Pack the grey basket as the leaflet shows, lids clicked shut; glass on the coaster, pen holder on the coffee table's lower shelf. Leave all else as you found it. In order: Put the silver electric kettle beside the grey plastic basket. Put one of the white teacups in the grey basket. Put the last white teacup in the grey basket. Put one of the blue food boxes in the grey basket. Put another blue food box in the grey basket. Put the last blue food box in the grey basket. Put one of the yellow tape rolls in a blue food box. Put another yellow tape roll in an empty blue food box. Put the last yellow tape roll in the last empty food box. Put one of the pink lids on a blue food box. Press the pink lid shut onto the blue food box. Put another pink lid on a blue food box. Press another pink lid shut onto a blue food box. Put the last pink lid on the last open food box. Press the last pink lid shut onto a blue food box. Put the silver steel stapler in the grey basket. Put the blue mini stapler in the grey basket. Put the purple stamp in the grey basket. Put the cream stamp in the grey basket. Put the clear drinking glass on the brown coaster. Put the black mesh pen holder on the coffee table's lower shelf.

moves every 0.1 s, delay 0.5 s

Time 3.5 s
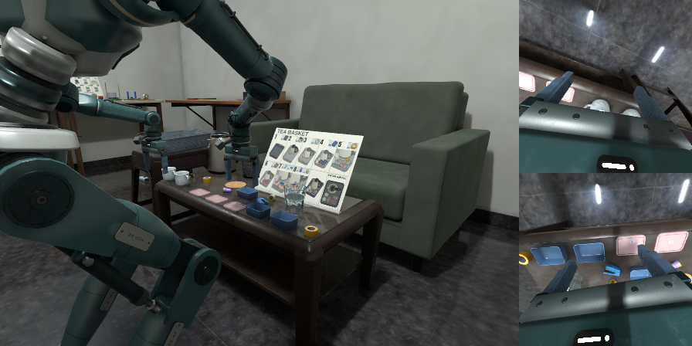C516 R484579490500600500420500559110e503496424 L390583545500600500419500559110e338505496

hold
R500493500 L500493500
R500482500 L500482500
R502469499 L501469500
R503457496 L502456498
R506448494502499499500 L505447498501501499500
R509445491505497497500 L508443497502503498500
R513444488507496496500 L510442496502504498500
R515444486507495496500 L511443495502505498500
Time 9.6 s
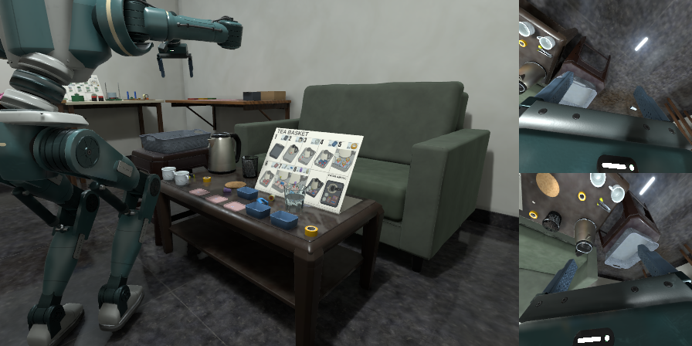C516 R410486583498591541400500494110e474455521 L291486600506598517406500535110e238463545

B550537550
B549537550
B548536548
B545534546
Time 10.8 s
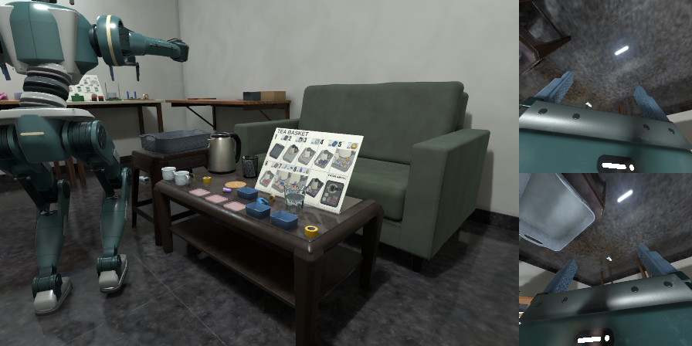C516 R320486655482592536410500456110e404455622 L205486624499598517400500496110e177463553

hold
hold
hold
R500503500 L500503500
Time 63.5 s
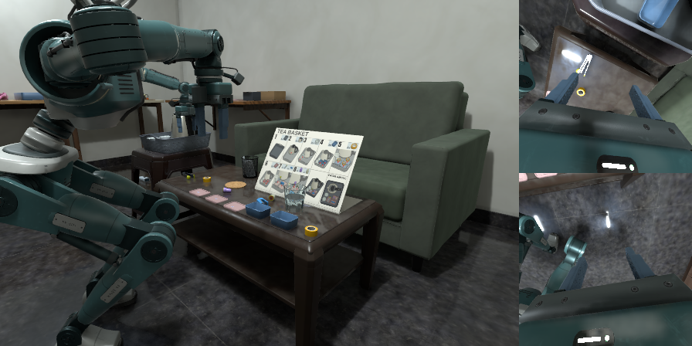C516 R469531433501600500578500437070e446486362 L406552632500600501550500587093e341474602

L533515449500484500500
L533515449500484499500
L533515450500484499500
L533514450500484500500
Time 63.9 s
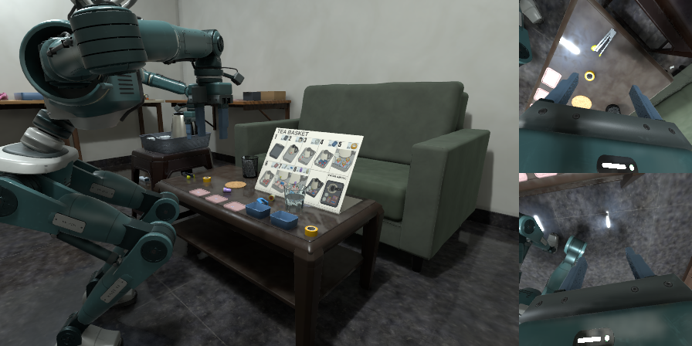C516 R469531433501600500578500437070e446486362 L421558609499600501532500595093e348479606

L533514449500484500500
L532514449500483500500e549532486
L532514449499483499500
L533514449500484499500
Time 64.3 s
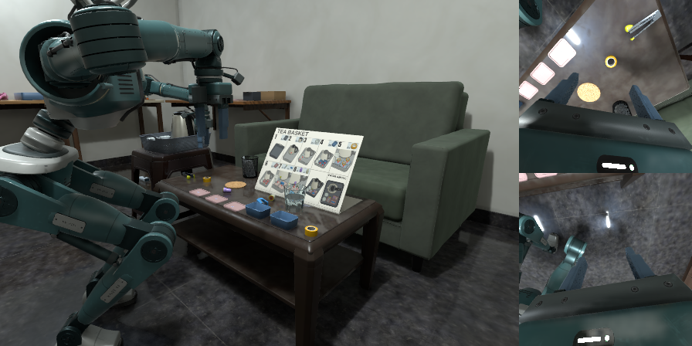C516 R469531433501600500578500437070e446486362 L436565586500600500508500600093e363494609

L533515449500485500500
L533515449500485500500
L533514449500485499500
L533514449499486499500
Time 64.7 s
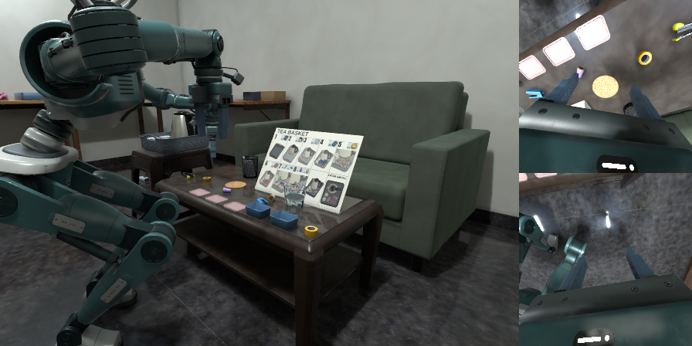C516 R469531433501600500578500437070e446486362 L450571563499600500483500599093e384510604

L532514449499487499500e537512456
L533514449500488499500
L534514449500488499500
L533515449499489500500
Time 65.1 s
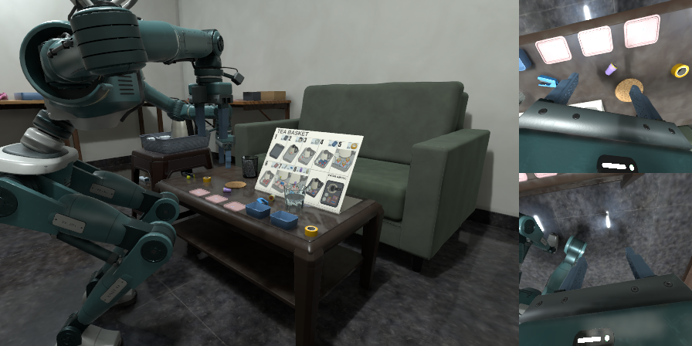C516 R469531433501600500578500437070e446486362 L465578541499600500460499592093e405522591

L532514449499490499500
L530513453500491499500
L527512459500493499500
L521509470500496499500
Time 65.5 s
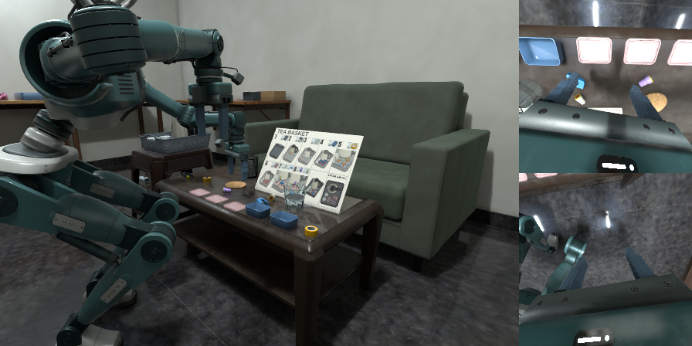C516 R469531433501600500578500437070e446486362 L479584518500600500443500582093e422529571

L514505480499498499500
L507503491499499499500
hold
L501500500
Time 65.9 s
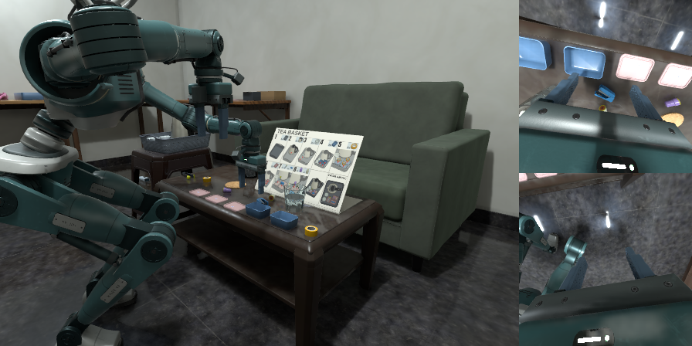C516 R469531433501600500578500437070e446486362 L493590496499600500431499572093e434529546

hold
L500501500
L500508499
L499515498
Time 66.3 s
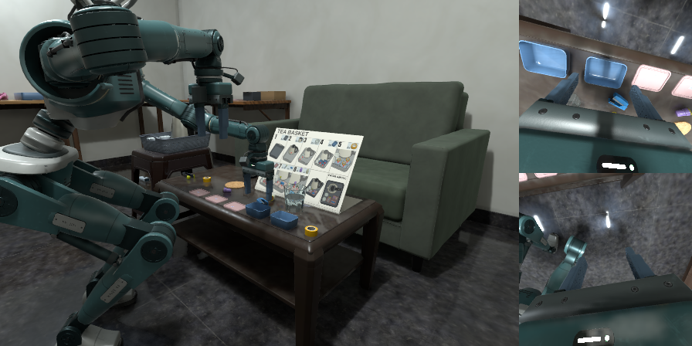C516 R469531433501600500578500437070e446486362 L498592489500600500429500570093e437526532

L499519498
L499520498
L500518499
L500514500
L500508501
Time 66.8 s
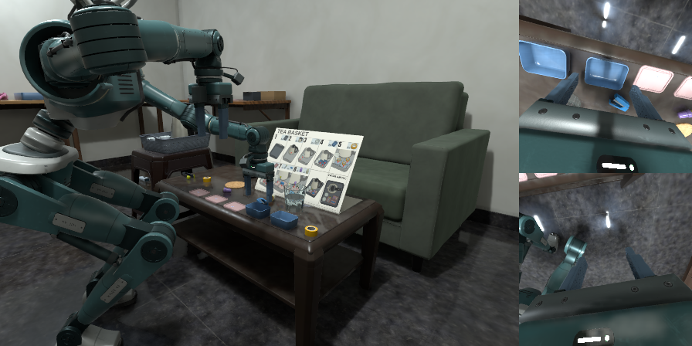C516 R469531433501600500578500437070e446486362 L498594489500600500429500570093e437527531

hold
hold
L500500500500499500497
L500500500500499500496
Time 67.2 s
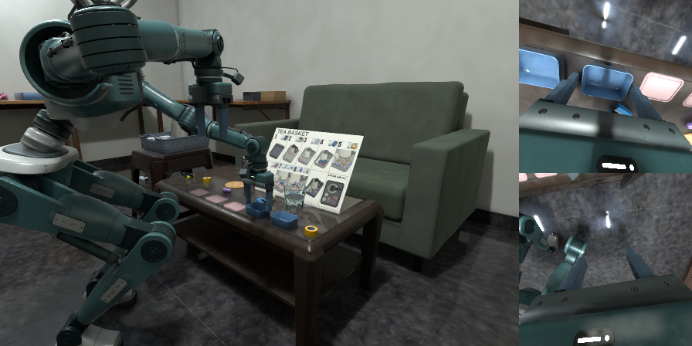C516 R469531433501600500578500437070e446486362 L497602488500600500429500570093e436528527

L500500500500500500497
hold
L500500500500500500497
hold
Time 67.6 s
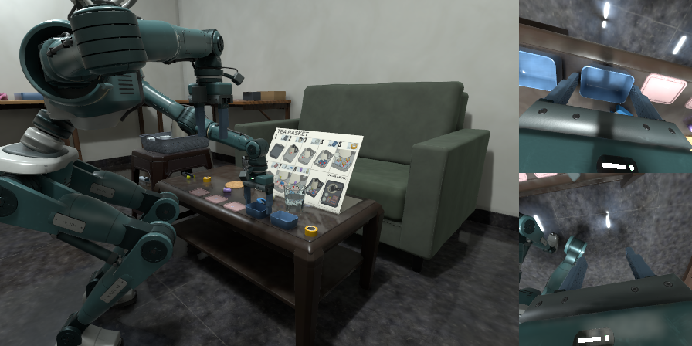C516 R469531433501600500578500437070e446486362 L497604488500600500429500570092e435529525

L500500500500500500497
hold
hold
hold
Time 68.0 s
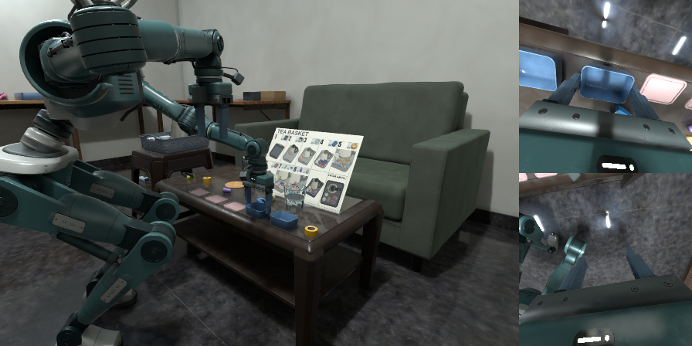C516 R469531433501600500578500437070e446486362 L497604488500600500428500570084e435529525

L499490502
L496480506e502499524
L487477519
L477478533
L471478543
L468479549
L466480551e474500559
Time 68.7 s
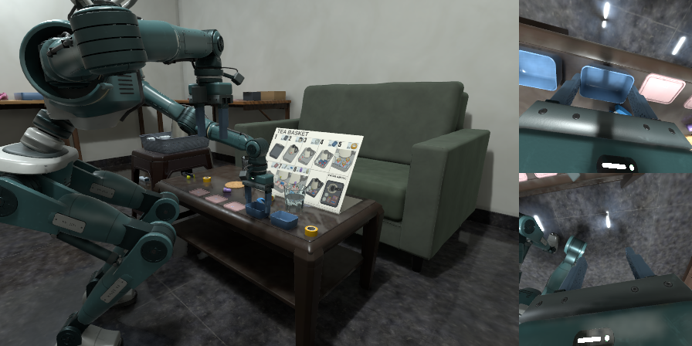C516 R469531433500600500578500437070e446486362 L497602488500600500428500570083e435529527

L465481552500499501500e471495556
L465482552e468493552
L465483552e465491548
L466483552500499501500e462487545
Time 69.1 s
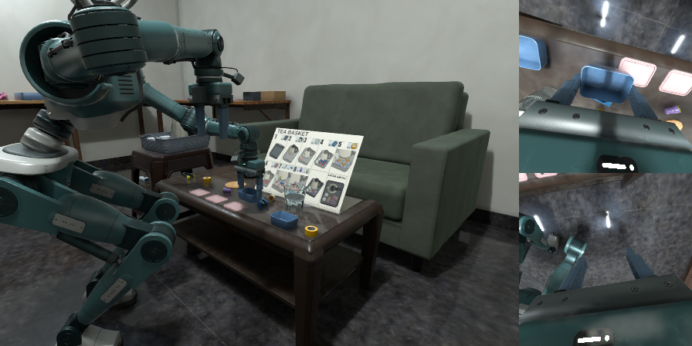C516 R469531433500600500578500437070e446486362 L489592501501600500428501570083e431532550

L466483552e459483542
L466483552e457479539
L466484552
L466484552500499500500
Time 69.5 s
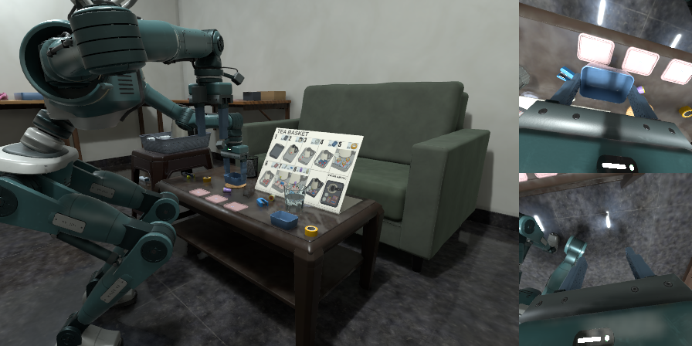C516 R469531433500600500578500437070e446486362 L474583524501600500428501569083e418530575

L466483552
L466483552501499501500
L466483551
L466484551500499501500
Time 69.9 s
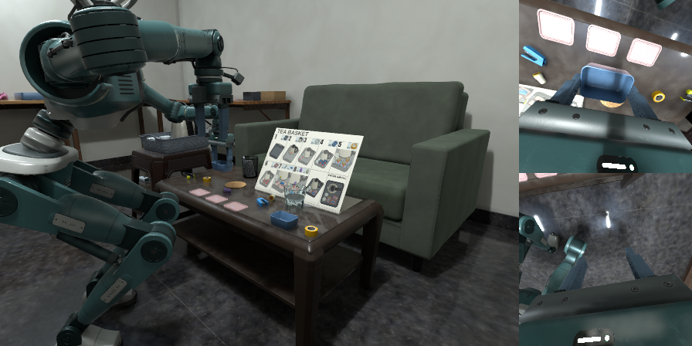C516 R469531433500600500578500437070e446486362 L458576546500600500427501569083e400523594

L466483552
L467483552500499500500
L466483552
L466484551500499501500
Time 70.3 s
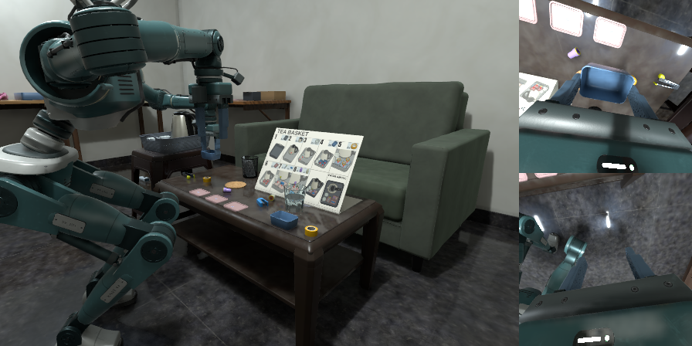C516 R469531433500600500578500437070e446486362 L443568570501600500427500568083e377509606

L466483551e471467488
L466483551500499500500
L466484552501499500500
L466485552
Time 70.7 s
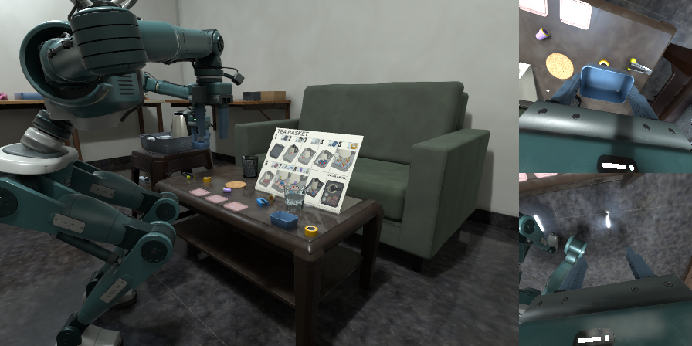C516 R469531433500600500578500437070e446486362 L428561592500600500426500567083e357488608

L467486552500499500500
L466488552
L465490552
L465493552
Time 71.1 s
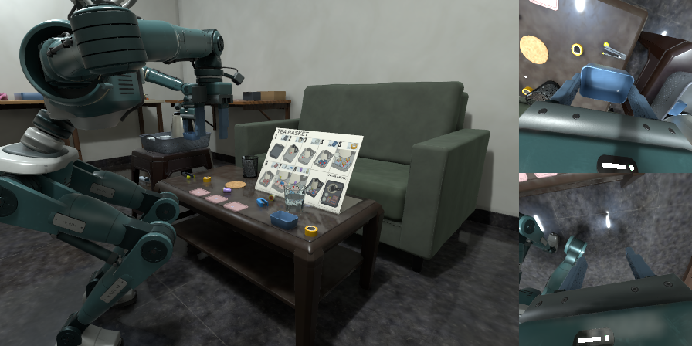C516 R469531433501600500578500437070e446486362 L413553615500600500425500566083e344472603

L467497552
L470507547
L475516539
L484520524
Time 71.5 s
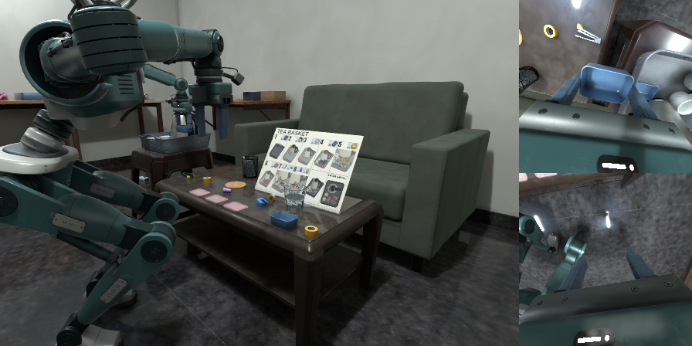C516 R469531433500600500578500437070e446486362 L398547638500600500424500565083e338467599

L493519511
L498512504
hold
L500501500
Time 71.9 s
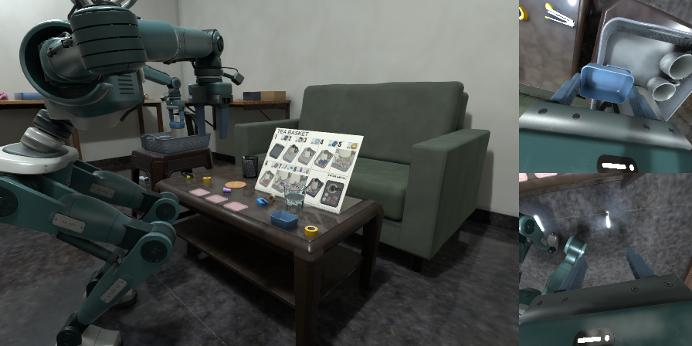C516 R469531433501600500578500437070e446486362 L383546661500600500424500565083e341471602

hold
hold
hold
L496507495501499500500
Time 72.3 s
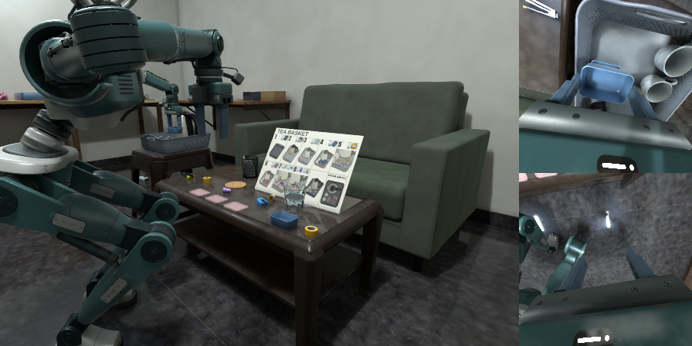C516 R469531433501600500578500437070e446486362 L378553668500600500424500565083e344476604

L491515490501499499500
L488519487501499498500
L487521486501499498500
L486521486501499499500
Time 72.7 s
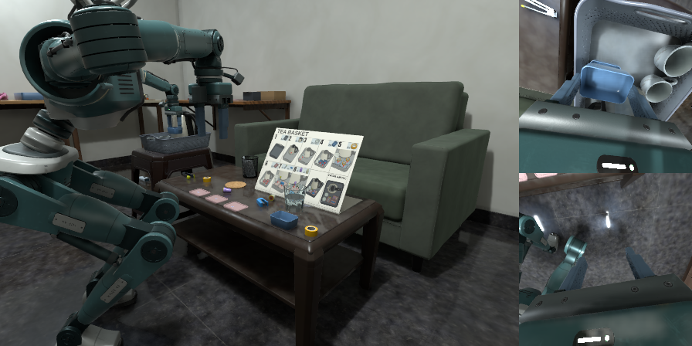C516 R469531433501600500578500437070e446486362 L378553668500600500424500565083e344476604

L487522486502499499500
L489521488502499499500
L491521490500499499500
L494521495
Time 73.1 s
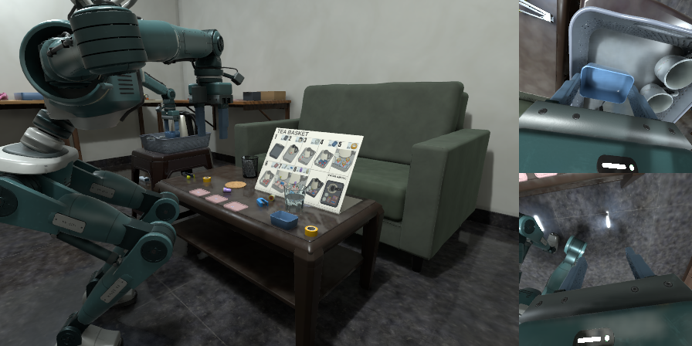C516 R469531433501600500578500437070e446486362 L374560663502600502423500564083e341474603

L498520498500500500500
L500516500
L500510500
L501505500
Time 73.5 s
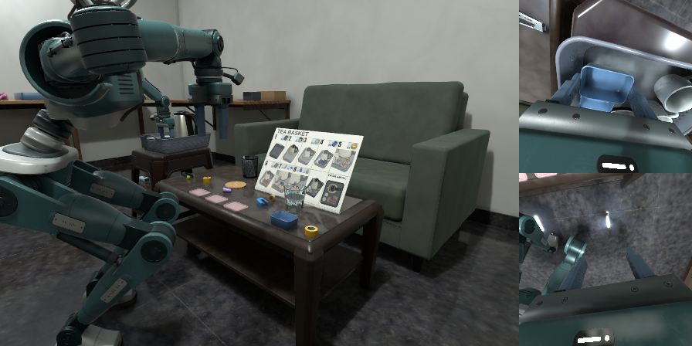C516 R469531433501600500578500437070e446486362 L369570658503600504422500563083e338472601

L500503499500500500506
hold
hold
hold
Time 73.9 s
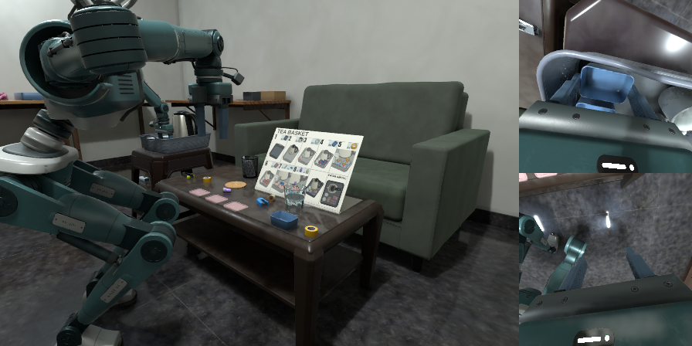C516 R469531433501600500578500437070e446486362 L368578657503600504422500562083e340475602

hold
hold
L500489500
L501477500
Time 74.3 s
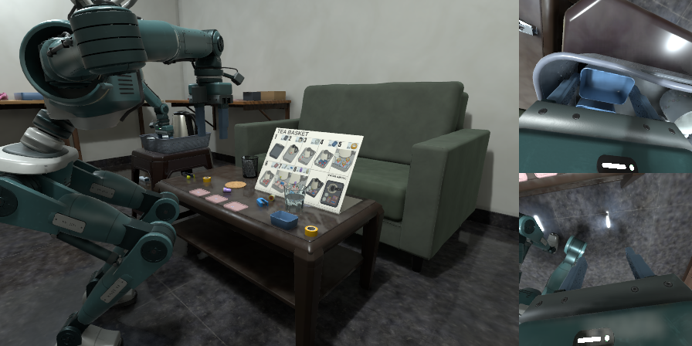C516 R469531433501600500578500437070e446486362 L368579657503600504422500562089e340475602

L502466498
L505459494500500500504
L513455484
L524456474
L532465465
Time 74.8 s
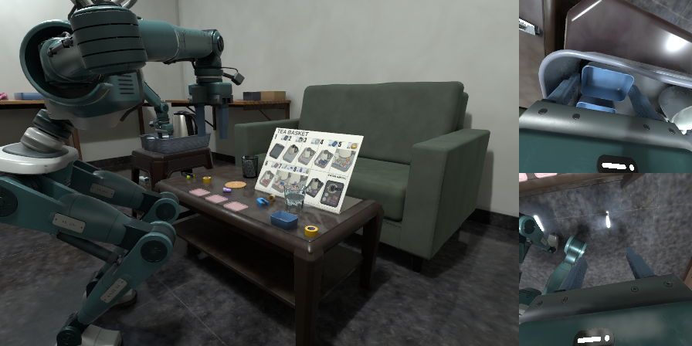C516 R469531433501600500578500437070e446486362 L368575657504600505422500562089e340474602

L537476459499500500500
L540486455499499500500
L542492454
L542497454499499500500
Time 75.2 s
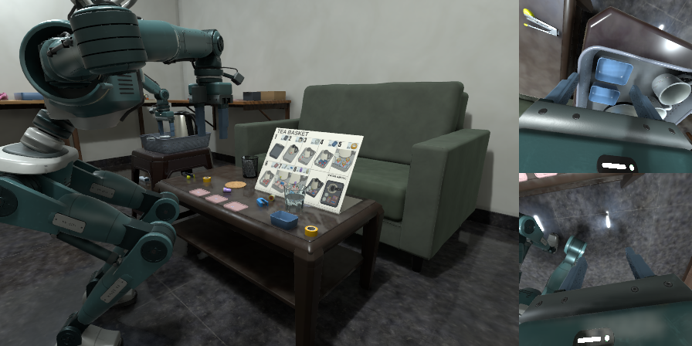C516 R469531433501600500578500437070e446486362 L373557652504600505422500562093e334465597

L542500454499498500500
L542503453499498500500e516511513
L542505453e519520517
L542506454499499500500
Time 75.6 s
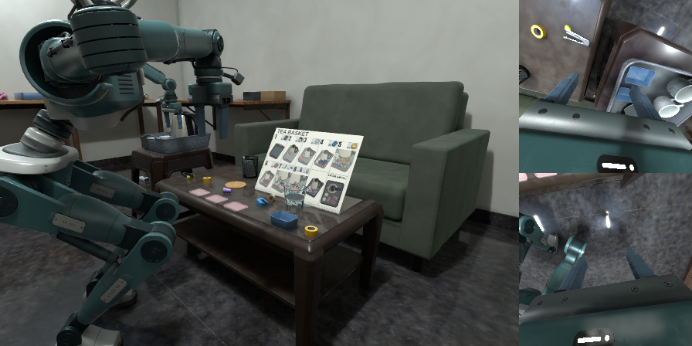C516 R469531433501600500578500437070e446486362 L390547633503600505421500562093e334456593

L542507455499498500500
L541507455499498500500
L540507456499498500500
L539507458499498500500e542584510
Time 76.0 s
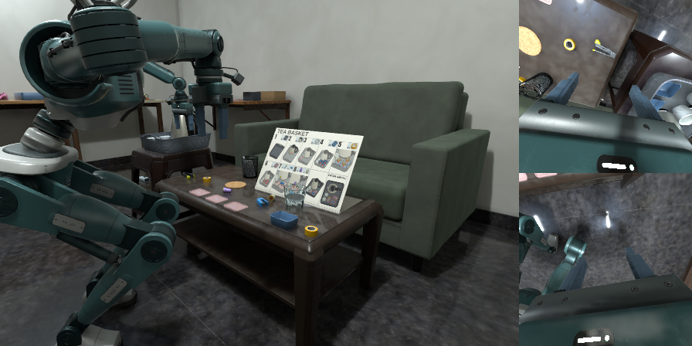C516 R469531433501600500578500437070e446486362 L408547612503600504420500560093e340457596

L538507458e550578499
L540506456500499500500e558566489
L541507455499498500500e561553481
L542507453e561531479
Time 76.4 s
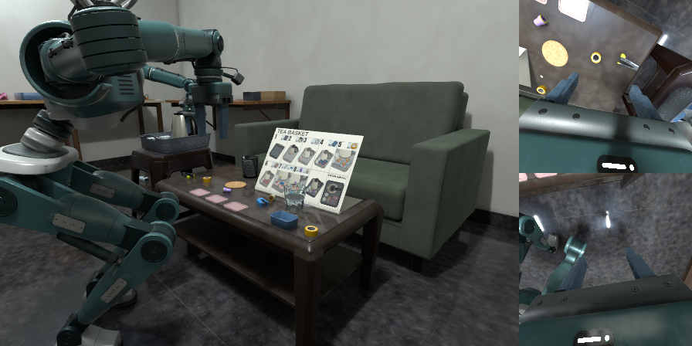C516 R469531433501600500578500437070e446486362 L427550592502600503419500559093e352475606

L542507452499499500500e559512480
L542507453e557502478
L542507454499499500500e554503473
L542507454499498500500e550507466
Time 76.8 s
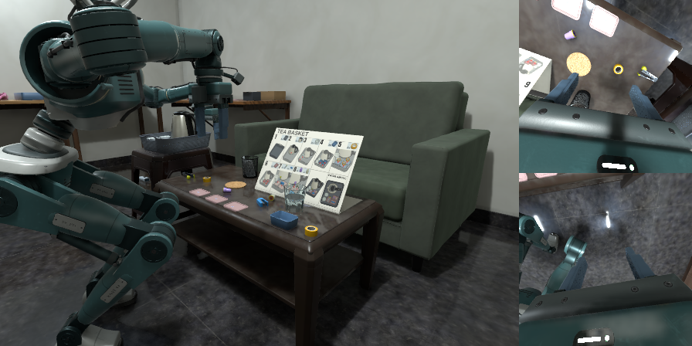C516 R469531433501600500578500437070e446486362 L444553573501600502417500556093e374508606

L541507454e546508461
L541507453499499500500e542505459
L542508453
L540507457499499499500
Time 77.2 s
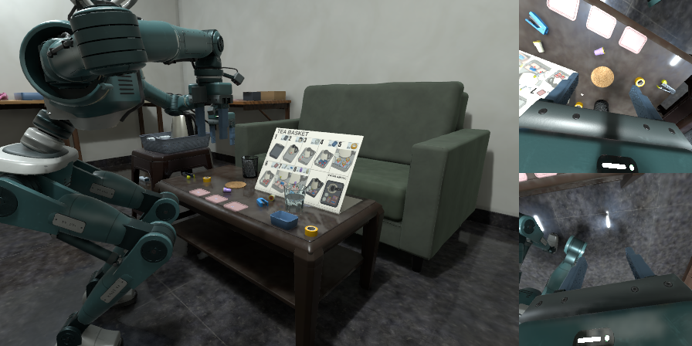C516 R469531433501600500578500437070e446486362 L463556553501600501416500555093e400517597

L536507461
L528506469
L519504479499500500500
L510503489
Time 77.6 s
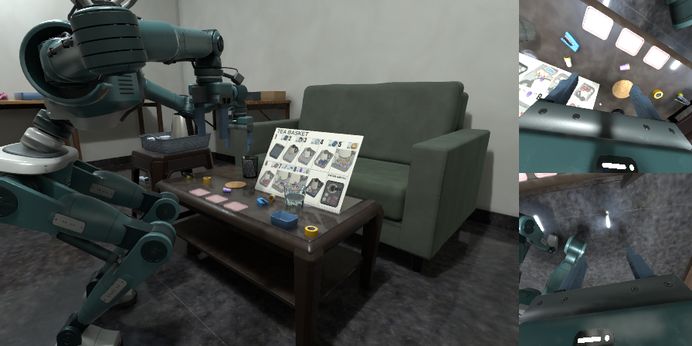C516 R469531433501600500578500437070e446486362 L481559532499600501415499553093e421519580

L504502496
hold
hold
hold
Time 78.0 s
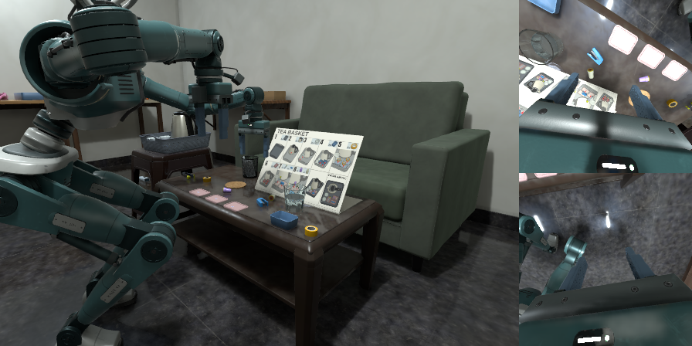C516 R469531433501600500578500437070e446486362 L495561516500600501415499552093e435518561

hold
hold
L500500501
hold
hold
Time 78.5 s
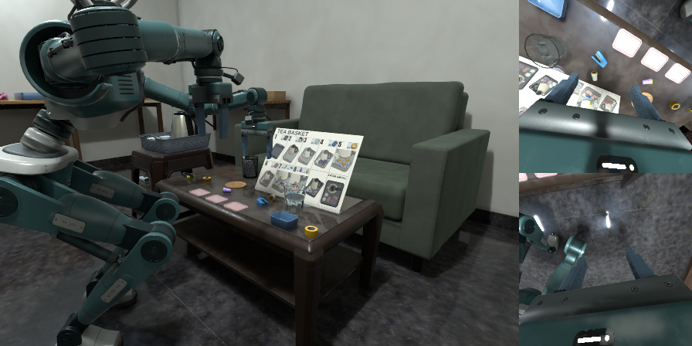C516 R469531433501600500578500437070e446486362 L497562515500600500415500552093e436517558

hold
B502497494
B507490480
B514481464
B518474452
B520472447
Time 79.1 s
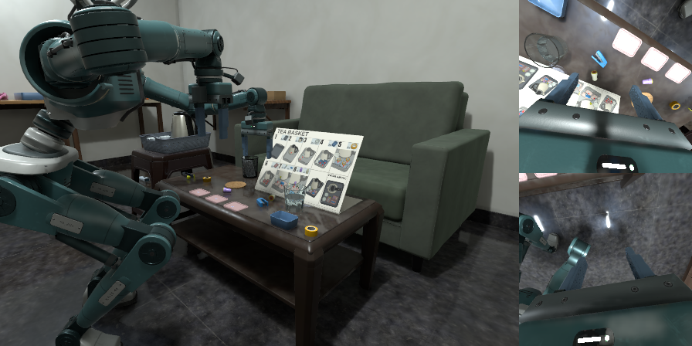C516 R469531433501600500578500437070e446486362 L497562515500600500415500552093e436517558

B519473449
B516477457
B511484470
B505493486
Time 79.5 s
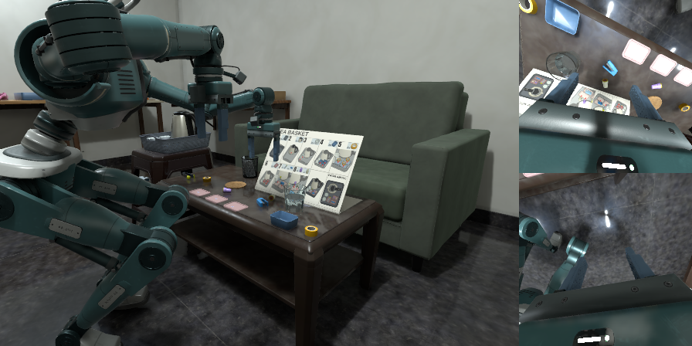C516 R471531420501600500572499431070e443486355 L505562500500600500419500558093e445517551

hold
hold
hold
hold
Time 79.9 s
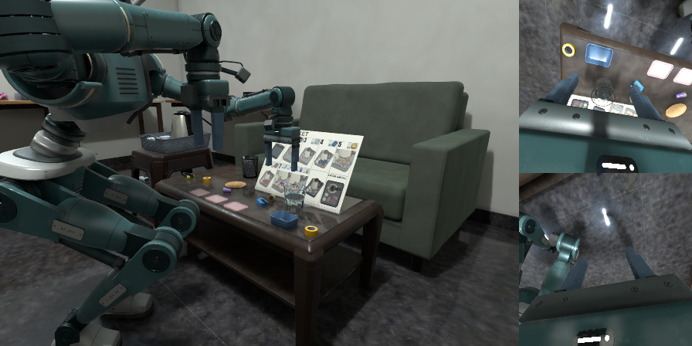C516 R472531396501600500562500421070e434486334 L517562470500600500428499569093e466517528

hold
R500502500 L500502500
R500507500e500507500 L500507500e500507500
R500515500e500516500 L500515500e500515500
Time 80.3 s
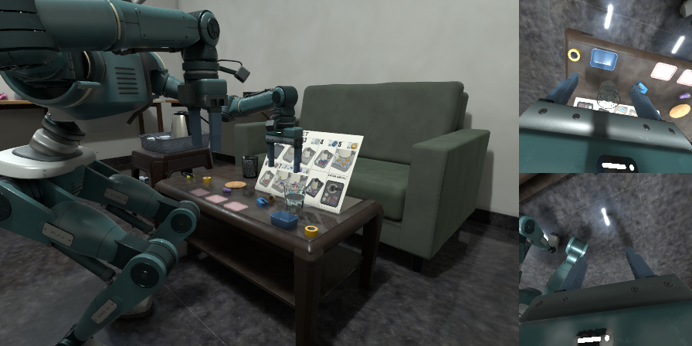C516 R472531395501600500561500421070e432486331 L518562468500600500429500570093e469517524

R500522500e500521500 L500522500e500521500
R500526500e499523500 L500526500e499523500
R500523500e499521500 L500523500e499522500
R500520500e500519500 L500520500e500520500
R500519500e500520500 L500520500e500520500
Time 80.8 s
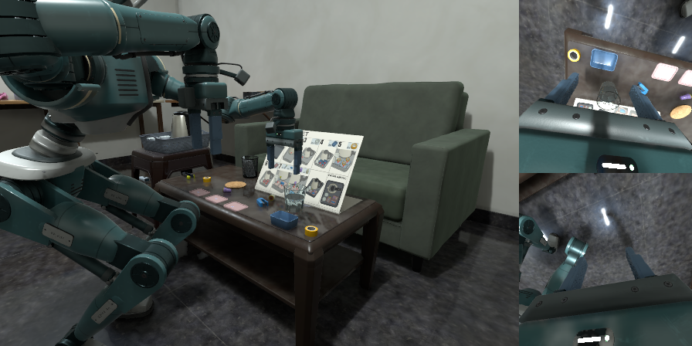C516 R472533395501600500561500421070e432487332 L518564468500600500429500570093e469518524

R500519500e500520500 L500519500e500520500
R500517500e500519500 L500517500e500519500
R500513500e500517500 L500512500e501516500
L500505500
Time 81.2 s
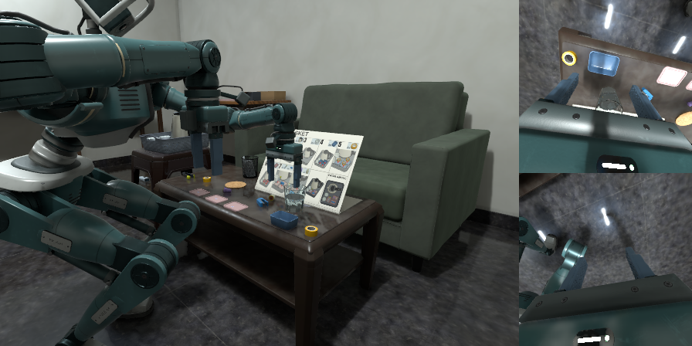C516 R472544395501600500561500421070e432497331 L518575468500600500429500570093e469528524

hold
hold
hold
hold
